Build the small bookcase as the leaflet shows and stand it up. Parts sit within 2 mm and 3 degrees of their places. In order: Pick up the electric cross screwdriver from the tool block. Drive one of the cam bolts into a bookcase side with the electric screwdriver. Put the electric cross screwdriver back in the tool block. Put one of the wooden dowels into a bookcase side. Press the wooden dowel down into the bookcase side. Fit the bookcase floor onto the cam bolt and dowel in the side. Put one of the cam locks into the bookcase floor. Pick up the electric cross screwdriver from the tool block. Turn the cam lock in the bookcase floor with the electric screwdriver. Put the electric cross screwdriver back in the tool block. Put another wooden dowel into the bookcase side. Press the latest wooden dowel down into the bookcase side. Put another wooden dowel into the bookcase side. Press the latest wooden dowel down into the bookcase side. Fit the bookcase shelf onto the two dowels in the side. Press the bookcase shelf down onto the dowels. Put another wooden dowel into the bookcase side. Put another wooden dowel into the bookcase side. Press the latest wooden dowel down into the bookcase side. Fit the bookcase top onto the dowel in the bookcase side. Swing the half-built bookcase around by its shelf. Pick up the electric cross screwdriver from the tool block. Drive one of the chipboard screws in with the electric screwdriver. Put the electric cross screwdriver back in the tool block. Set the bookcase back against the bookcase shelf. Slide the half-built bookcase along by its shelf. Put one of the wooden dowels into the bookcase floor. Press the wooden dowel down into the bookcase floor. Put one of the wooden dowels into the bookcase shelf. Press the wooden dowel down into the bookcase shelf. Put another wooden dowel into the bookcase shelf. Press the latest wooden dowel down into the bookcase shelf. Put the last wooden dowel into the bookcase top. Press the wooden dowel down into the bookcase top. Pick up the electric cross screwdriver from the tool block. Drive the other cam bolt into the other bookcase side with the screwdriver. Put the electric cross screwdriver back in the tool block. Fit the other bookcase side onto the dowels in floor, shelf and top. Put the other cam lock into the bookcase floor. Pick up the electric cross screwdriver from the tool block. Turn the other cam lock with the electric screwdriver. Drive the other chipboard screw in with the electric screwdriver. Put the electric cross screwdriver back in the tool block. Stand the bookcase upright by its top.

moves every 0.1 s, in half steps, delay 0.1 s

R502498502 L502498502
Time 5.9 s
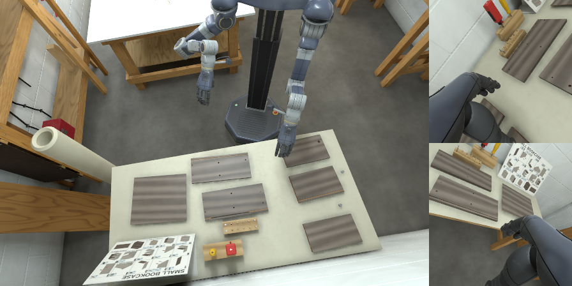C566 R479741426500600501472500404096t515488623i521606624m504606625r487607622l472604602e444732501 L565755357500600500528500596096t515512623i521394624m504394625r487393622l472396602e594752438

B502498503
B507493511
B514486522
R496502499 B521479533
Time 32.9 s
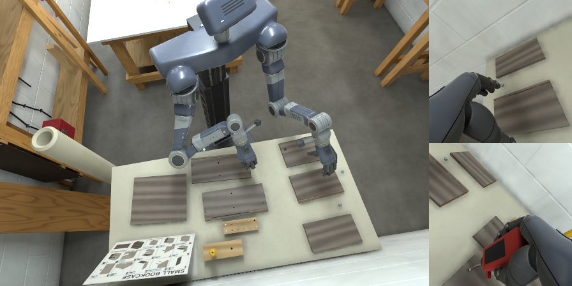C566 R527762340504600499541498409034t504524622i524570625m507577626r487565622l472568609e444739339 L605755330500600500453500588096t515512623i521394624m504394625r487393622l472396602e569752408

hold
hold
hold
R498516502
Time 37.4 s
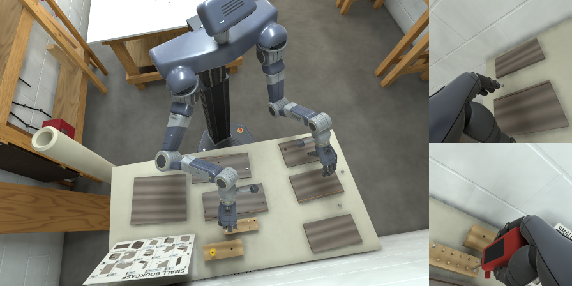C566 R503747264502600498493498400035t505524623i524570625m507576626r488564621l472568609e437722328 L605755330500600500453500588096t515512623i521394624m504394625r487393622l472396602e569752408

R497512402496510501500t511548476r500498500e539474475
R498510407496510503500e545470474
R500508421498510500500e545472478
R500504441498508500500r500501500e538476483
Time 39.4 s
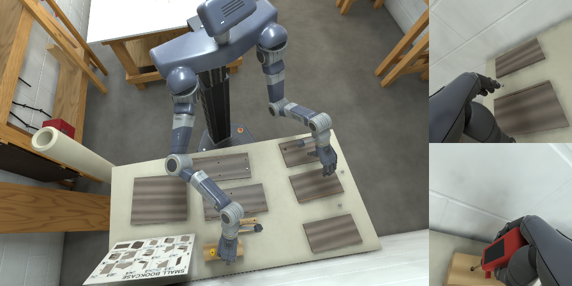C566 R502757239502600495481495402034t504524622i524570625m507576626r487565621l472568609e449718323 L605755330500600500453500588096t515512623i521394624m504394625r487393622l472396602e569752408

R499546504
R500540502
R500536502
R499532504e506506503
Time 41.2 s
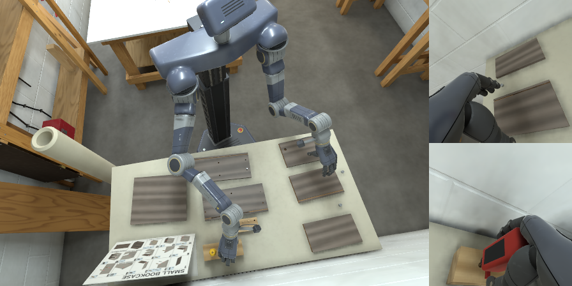C566 R502770239502600495481495402072t514503624i522585626m505595625r488585622l472587609e450722325 L605755330500600500453500588096t515512623i521394624m504394625r487393622l472396602e569752408

Rt500505500m500491500
Rm500493500
Rt500502500
hold
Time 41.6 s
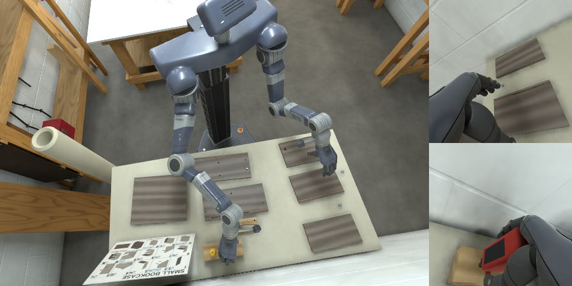C566 R502770239502600495481495402063t515508624i521585626m504586625r488585622l472588609e450722325 L605755330500600500453500588096t515512623i521394624m504394625r487393622l472396602e569752408

hold
hold
R500496502
R500492502
R498468502
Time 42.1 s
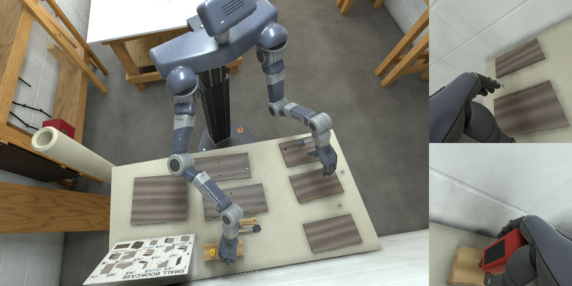C566 R502770239502600495481495402062t515508624i521585626m504585625r488585622l472588609e450722325 L605755330500600500453500588096t515512623i521394624m504394625r487393622l472396602e569752408

R498440502
R498418502
R501408504e498460482
R501416504e500458482
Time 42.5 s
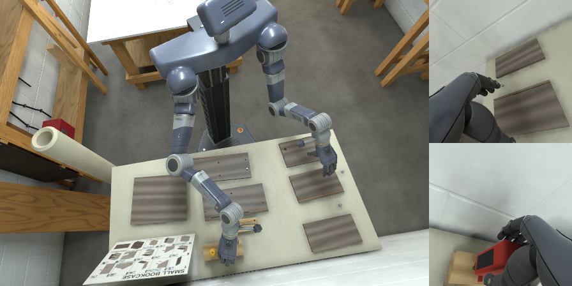C566 R502756239502600495480495402062t515508624i521585626m504585625r488585622l472588609e449716322 L605755330500600500453500588096t515512623i521394624m504394625r487393622l472396602e569752408

R500436502
R500464502
hold
hold
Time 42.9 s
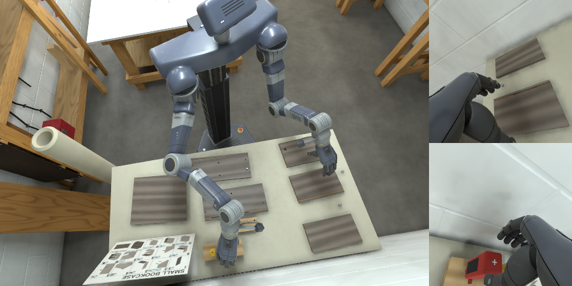C566 R502745239502600495481495402062t515508624i521585626m504585625r488585622l472588609e449712321 L605755330500600500453500588096t515512623i521394624m504394625r487393622l472396602e569752408

hold
Rt500499500i500501500m500499500
Rt499495501i498506501m500488496r500494499l500499500
Rt499488500i496514500m500467479r500473489l502482500
Rt500483499i495517498m501462461r502457466l506460487
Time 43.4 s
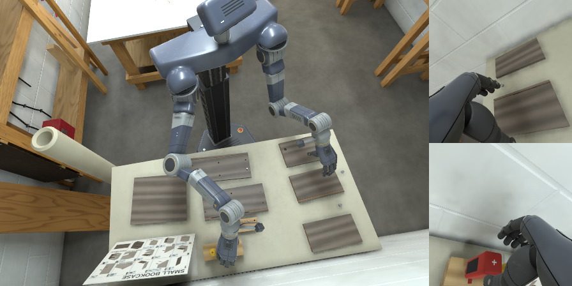C566 R502745239502600495481495402064t514503625i519592626m504570619r488575619l473583610e449712321 L605755330500600500453500588096t515512623i521394624m504394625r487393622l472396602e569752408

Rt501485498i496513497m502474457r502464450l507454463
Rm502490471r502483458l503472454
Rl501492467
Rm500499496l500500487
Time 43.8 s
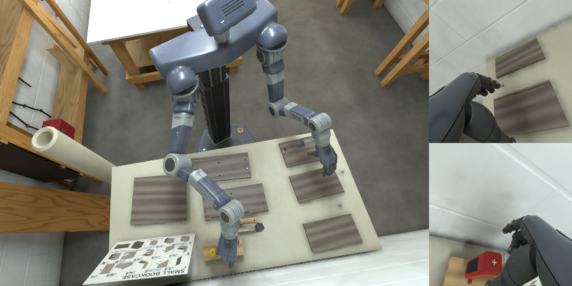C566 R502745239502600495481495402071t515488623i516605624m506544576r490540568l478538565e449712321 L605755330500600500453500588096t515512623i521394624m504394625r487393622l472396602e569752408

Rm500500498l501500498
Rl501500498
hold
hold
Rl500500499
Rl500500499
hold
Rl500501499
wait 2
R506484517500490500500t500508501i500485502
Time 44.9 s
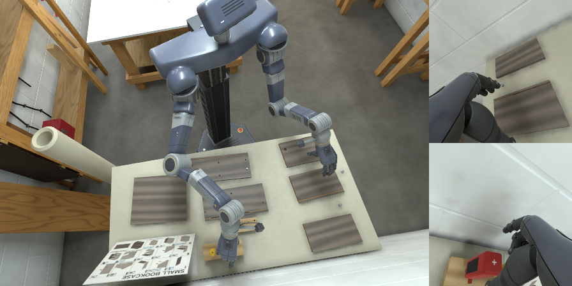C566 R502745239502600495481495402072t515488623i515605624m506544574r490540567l478539560e449712321 L605755330500600500453500588096t515512623i521394624m504394625r487393622l472396602e569752408

R514468532500480500500t500512501i500482502
R518458544500472500500t500512501i500484501
R521456552500466502500t500512500i500488500
R526466559500464502500t500513500i500488500
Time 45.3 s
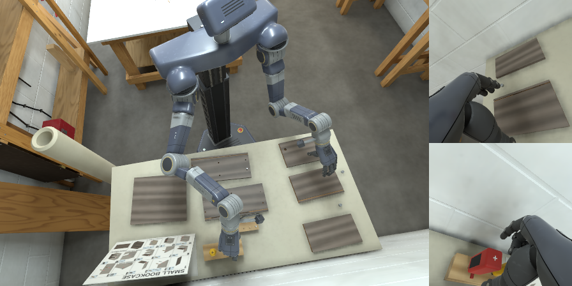C566 R505739246502600495497495400050t515500624i515587625m506544574r490540567l478539560e444712322 L605755330500600500453500588096t515512623i521394624m504394625r487393622l472396602e569752408

R529482563502464500500t500513500i500488500e481506507
R526508555502466502500t500512500i500488500e481514511
R520530546500464502500t500511500i500488500e482524515
R514552532502464500500t500509500i500489500
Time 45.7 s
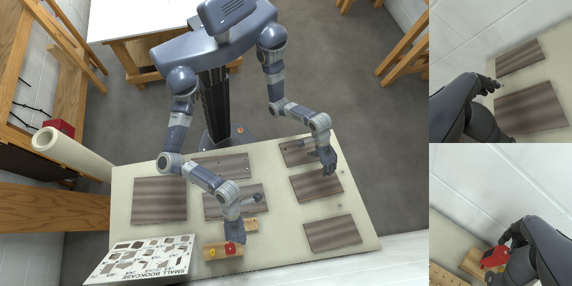C566 R511737258502600497524496403028t515515624i516572626m506544574r490540567l478539560e439716324 L605755330500600500453500588096t515512623i521394624m504394625r487393622l472396602e569752408

R509564519502464500500t500509500i500495500
R506572515500464502500t500510500i500496500
R504572516500466502500t500503499i500494498r500501499
R506572515500466500500t501519494i503477492m500500498r500501498l501500498e490528519
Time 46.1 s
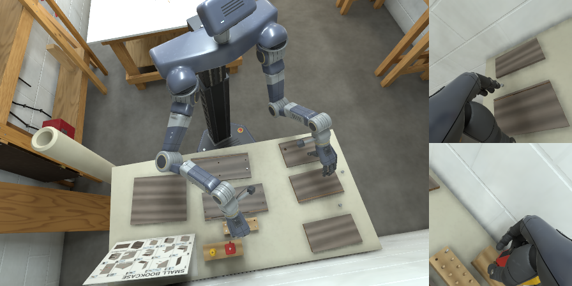C566 R513752263502600498550497413012t515527625i516564626m506543574r490540567l478539560e437724330 L605755330500600500453500588096t515512623i521394624m504394625r487393622l472396602e569752408

R506572513500464500500t500504500i499500500m500500501r500500499l501500500e492522517
R506572513500464500500t501514496i502490496m500500499r500500499l500500499
R506572515500464500500t499494503i498512504m500500501r500500501l500500501
R504572516500464502500t499495502
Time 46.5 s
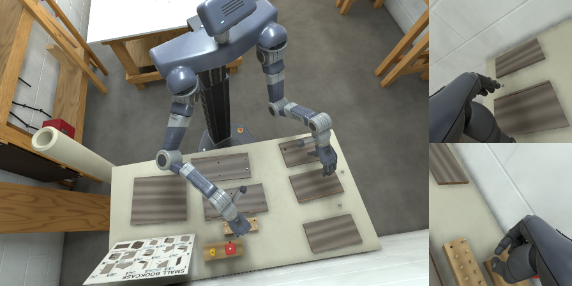C566 R515768265502600499571498430000t516538622i517552622m506544574r490540565l479539559e436729334 L605755330500600500453500588096t515512623i521394624m504394625r487393622l472396602e569752408

R504572516500464502500
R506572515500464500500
R506568515500466500500
R506558513500472502500e520504497
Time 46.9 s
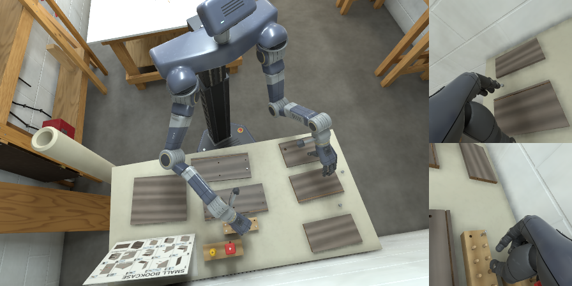C566 R516785268501600500587499451007t515531624i515562626m506544574r490540566l479539560e439733336 L605755330500600500453500588096t515512623i521394624m504394625r487393622l472396602e569752408

R503544510498478502500
R501522506498488500500
hold
hold
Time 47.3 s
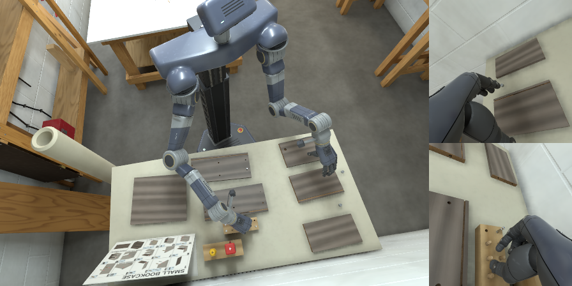C566 R517793269500600500593500463007t515531624i515562626m506544574r490540566l479539560e441734335 L605755330500600500453500588096t515512623i521394624m504394625r487393622l472396602e569752408

hold
R500498502
R502506502
R503518504500498500500
R501524506
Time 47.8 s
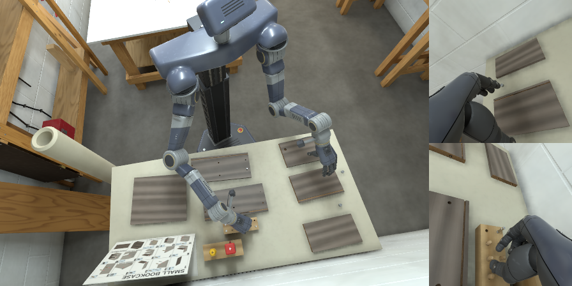C566 R517794269500600500593500463007t515531624i515562626m506544574r490540566l479539560e442734335 L605755330500600500453500588096t515512623i521394624m504394625r487393622l472396602e569752408

R499522504
R498514502
hold
hold
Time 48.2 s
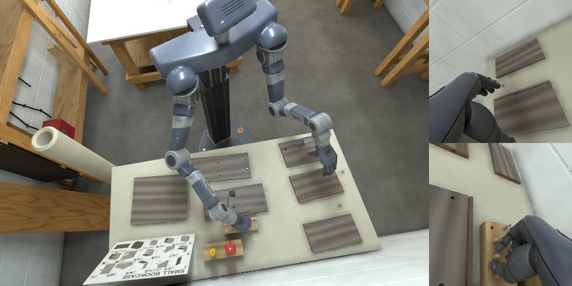C566 R517798270500600500593500464007t515531624i515562626m506544574r490540566l479539560e443735336 L605755330500600500453500588096t515512623i521394624m504394625r487393622l472396602e569752408

hold
Rt500506500i500495500
hold
Rt500506500i501494500
Rt500505500i501494500
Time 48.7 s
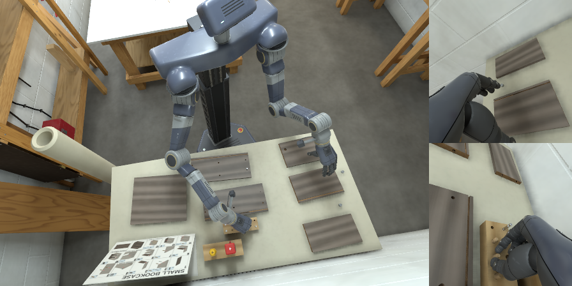C566 R517798270500600500593500464000t515536625i516557626m506544574r490540566l479539560e443735336 L605755330500600500453500588096t515512623i521394624m504394625r487393622l472396602e569752408

Rt500503500
Rt501504498i501495498m500500499r500500499l500500499
Rt501507497i501494497m500500497r500500497l500500497
R500500502l501500497
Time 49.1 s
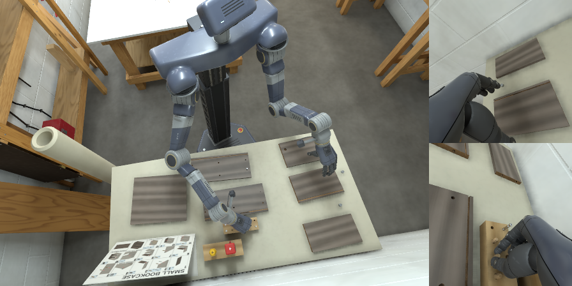C566 R517798270500600500593500464000t515537624i516555626m506544573r490540565l478539559e443735336 L605755330500600500453500588096t515512623i521394624m504394625r487393622l472396602e569752408

Rt501509498i501492498m500500497r500500497
Ri501491498m500500497r500500497l501501498
Rm500500497l500500498
Rm500500497r500500497l500500498
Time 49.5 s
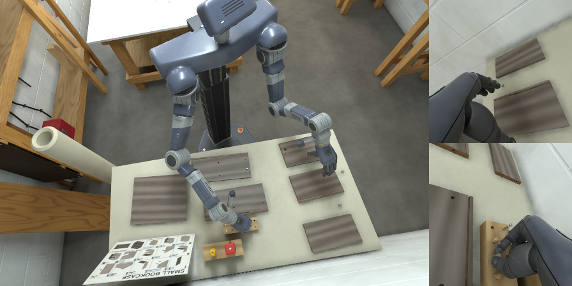C566 R517798270500600500593500464000t515538625i516555626m506544569r490540561l479540555e443735336 L605755330500600500453500588096t515512623i521394624m504394625r487393622l472396602e569752408

Rm500500497l500500498
Rm500500497r500501498l500501498
hold
R498494502
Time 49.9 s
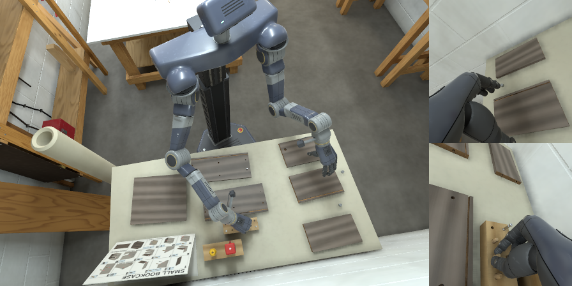C566 R517798270500600500593500464000t515538625i516555626m506544566r490541559l478540553e443735336 L605755330500600500453500588096t515512623i521394624m504394625r487393622l472396602e569752408

R498488502500502502500m500501499r500501499l500501499
R500482502
R500480502
R498476502
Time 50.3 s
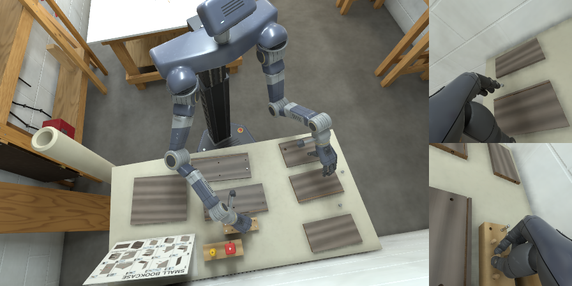C566 R517795270500600500593501463000t515538625i516555626m506545565r490542558l478541552e442735336 L605755330500600500453500588096t515512623i521394624m504394625r487393622l472396602e569752408

R498472502
R500470502
R500472502
R500482502
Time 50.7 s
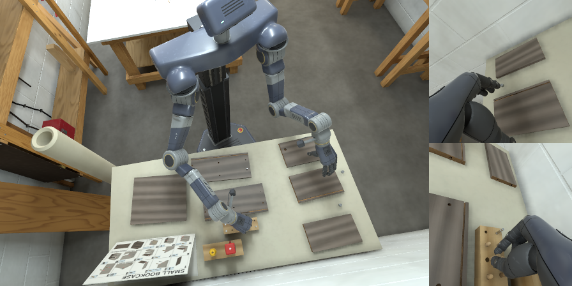C566 R517789270500600500593501463000t515538625i516555626m506545565r490542558l478541552e441733335 L605755330500600500453500588096t515512623i521394624m504394625r487393622l472396602e569752408

hold
hold
hold
R503498534e483506510
R507498568e469518528
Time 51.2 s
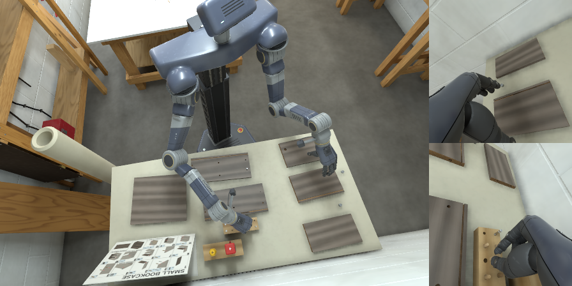C566 R517789270499600500593501463000t515538625i516555626m506545565r490542558l478541552e439734336 L605755330500600500453500588096t515512623i521394624m504394625r487393622l472396602e569752408

R508498594e466532545
R508498606e469536553
R509498612e473538558
R511498612500498500500e482536561
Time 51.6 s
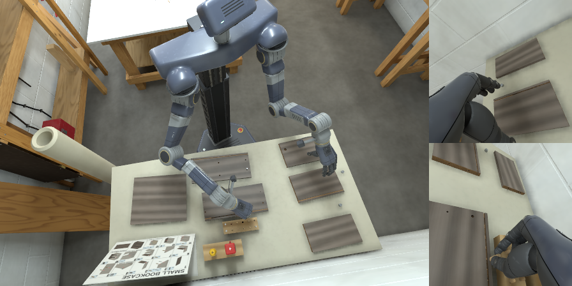C566 R519789291500600500593500463000t515538625i516555626m506545565r490542558l478541552e432741348 L605755330500600500453500588096t515512623i521394624m504394625r487393622l472396602e569752408

R511500612e488536562
R511500612e493536566
R511500612e495534569
R511498612e497528569
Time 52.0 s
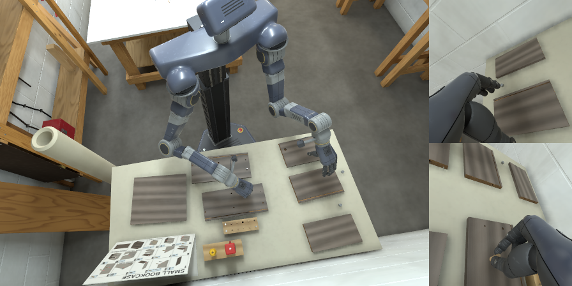C566 R521789315500600499593500464000t515538625i516555626m506545565r490542558l478541552e430750363 L605755330500600500453500588096t515512623i521394624m504394625r487393622l472396602e569752408

R511498612e494520563
R511502610e489510550
R510512608e480500531
R510524604e473490506
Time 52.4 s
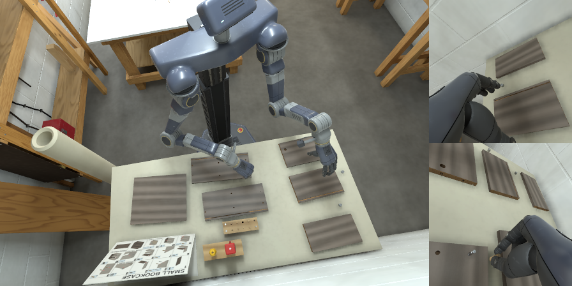C566 R524789339500600499593500463000t515538625i516555626m506545565r490542558l478541552e427752374 L605755330500600500453500588096t515512623i521394624m504394625r487393622l472396602e569752408

R507534584502498500500e476486485
R504534562e483486480
R501522534e492492485
R500508512500500500500
